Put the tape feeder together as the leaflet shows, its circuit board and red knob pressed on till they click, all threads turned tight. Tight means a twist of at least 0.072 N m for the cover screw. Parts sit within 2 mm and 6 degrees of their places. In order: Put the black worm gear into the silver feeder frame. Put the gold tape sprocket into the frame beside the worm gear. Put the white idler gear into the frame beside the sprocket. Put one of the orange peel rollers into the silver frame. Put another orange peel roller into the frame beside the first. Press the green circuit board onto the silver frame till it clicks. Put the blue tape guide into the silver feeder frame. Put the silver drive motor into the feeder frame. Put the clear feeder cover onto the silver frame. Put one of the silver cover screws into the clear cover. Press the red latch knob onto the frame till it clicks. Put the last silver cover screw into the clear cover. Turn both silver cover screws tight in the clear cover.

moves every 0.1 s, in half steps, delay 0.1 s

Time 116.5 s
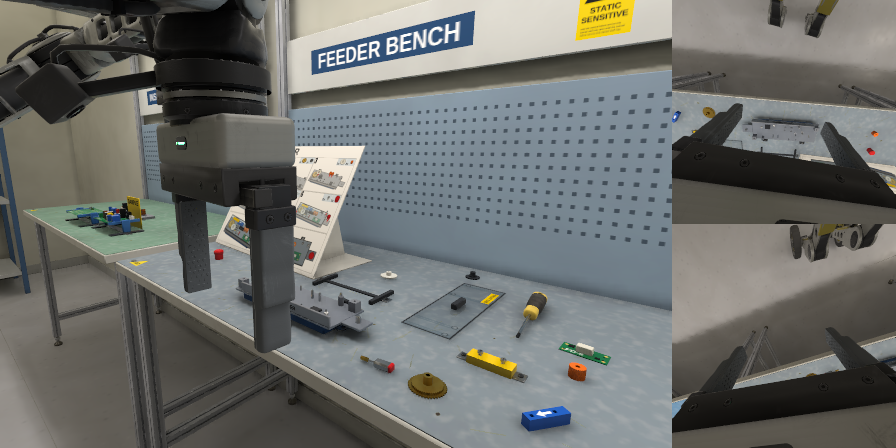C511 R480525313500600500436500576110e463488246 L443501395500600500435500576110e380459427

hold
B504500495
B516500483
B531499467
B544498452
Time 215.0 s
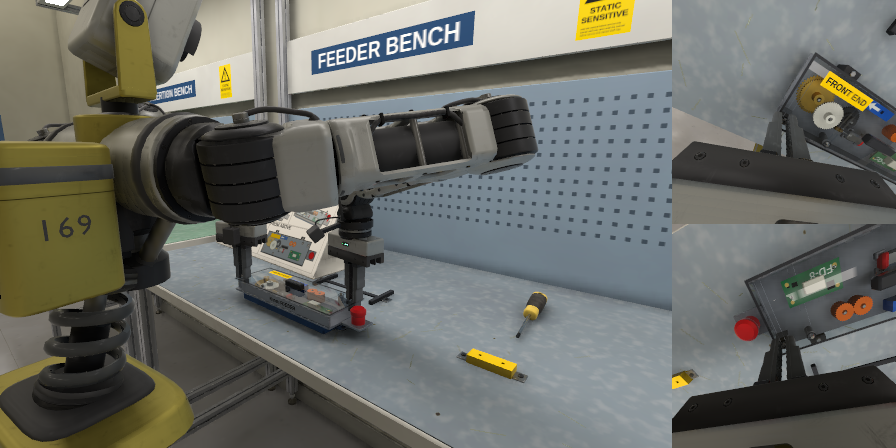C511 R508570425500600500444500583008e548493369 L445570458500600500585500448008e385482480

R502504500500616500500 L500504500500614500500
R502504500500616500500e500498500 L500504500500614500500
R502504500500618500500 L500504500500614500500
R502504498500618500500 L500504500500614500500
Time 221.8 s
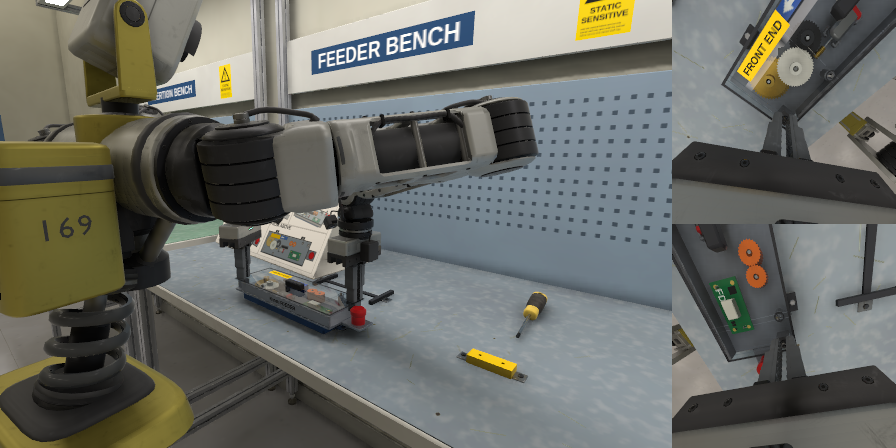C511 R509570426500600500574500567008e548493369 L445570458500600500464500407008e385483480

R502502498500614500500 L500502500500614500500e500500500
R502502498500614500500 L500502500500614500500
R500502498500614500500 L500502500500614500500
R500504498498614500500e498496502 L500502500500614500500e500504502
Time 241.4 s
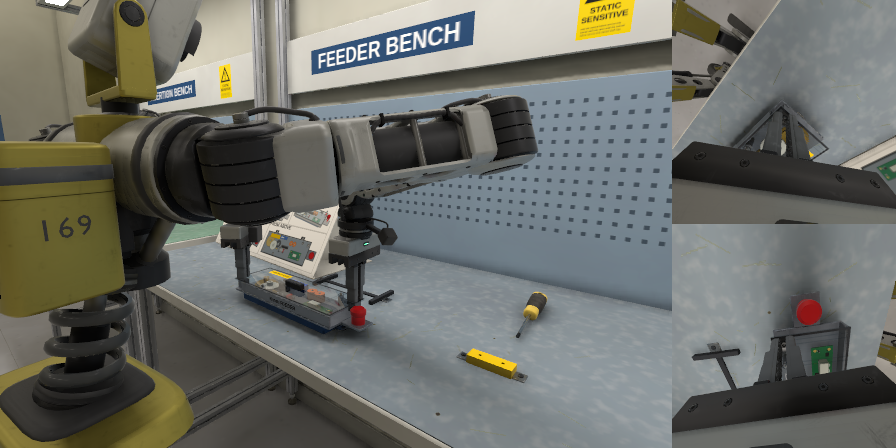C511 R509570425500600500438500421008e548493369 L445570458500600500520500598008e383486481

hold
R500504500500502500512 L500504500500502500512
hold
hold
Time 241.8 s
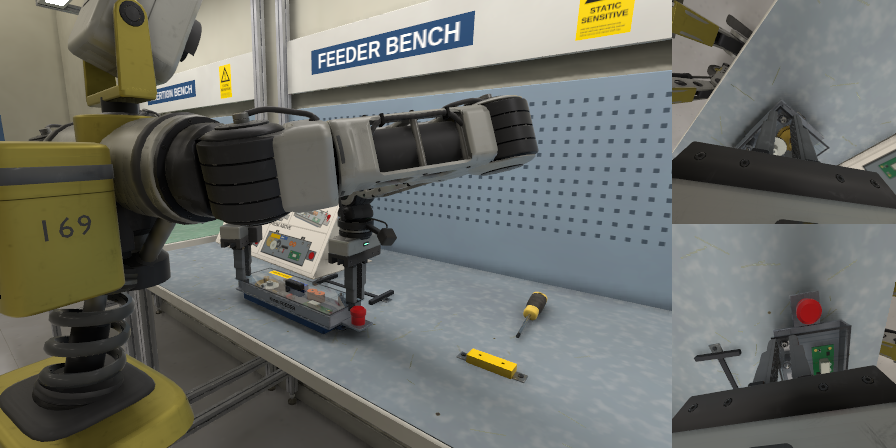C511 R509570425500600500437500422020e548493369 L446570459500600500521500598019e383486481

hold
R498500500 L500500500
R498480498500500500500 L498480500e496484496
R502454498500496500508 L496454502500496500508e486470492
R514428492500476500500 L488428508500476500500
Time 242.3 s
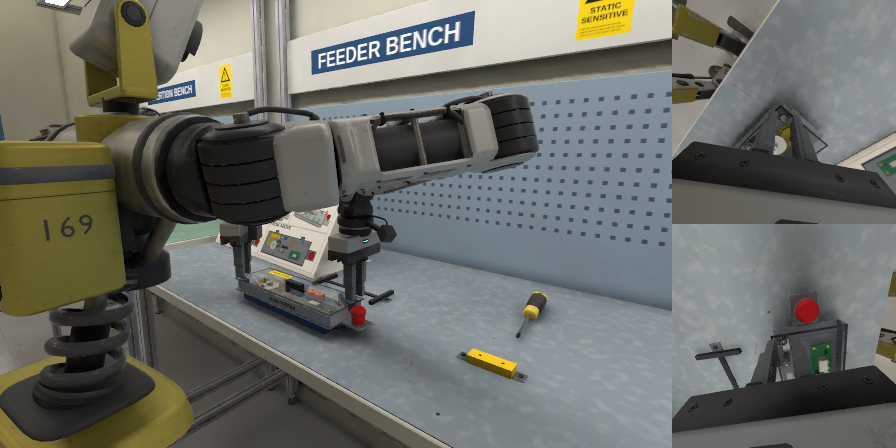C511 R509567425500600500438500422020e548492369 L445567459500600500521500598020e383484481

R525416483500456500514 L477416517500456500512
R537420475500446500500 L463422525500446500500
R543434469500444500506 L455434529500444500506
R541452471500456500500 L457450527500458500500
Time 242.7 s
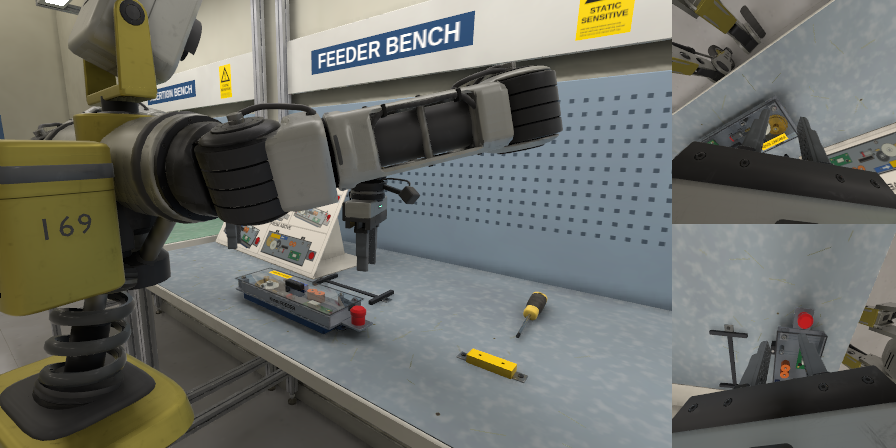C511 R515550421500600500467500406045e550486360 L439550463501600500487500599045e372478478

R535466477498472500500 L465466523500474502500e455492483
R520482487498488500500 L480484515500486502500e480490489
Le494496496
R502500500500500500500
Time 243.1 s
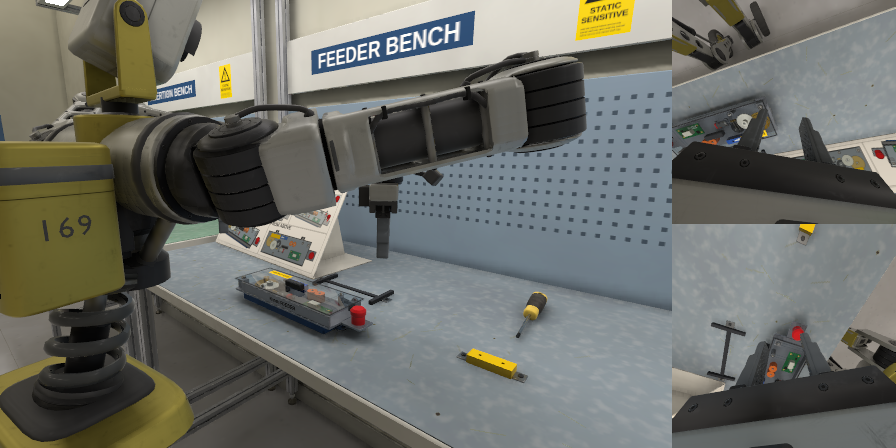C511 R521544417500600500484500401045e550486351 L433544467500600500469500595045e362476474

hold
hold
hold
hold
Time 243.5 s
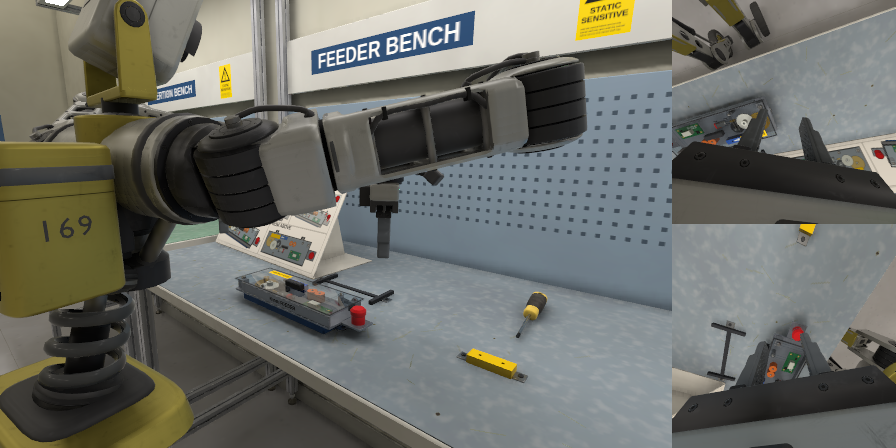C511 R521544417500600500484500401045e550486351 L433544467500600500470500595045e362476474

hold
hold
hold
hold
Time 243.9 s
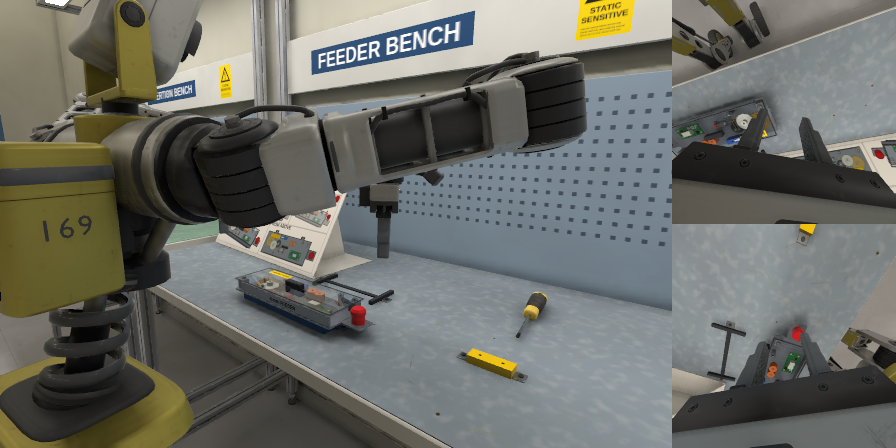C511 R521544417500600500484500401045e550486351 L433544467500600500470500595045e362476474

hold
hold
hold
hold
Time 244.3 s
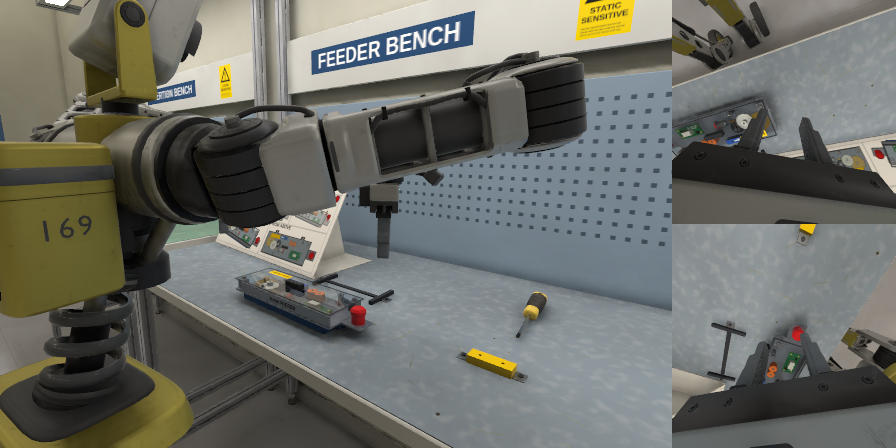C511 R521544417500600500484500401045e550486351 L433544467500600500470500595045e362476474

done
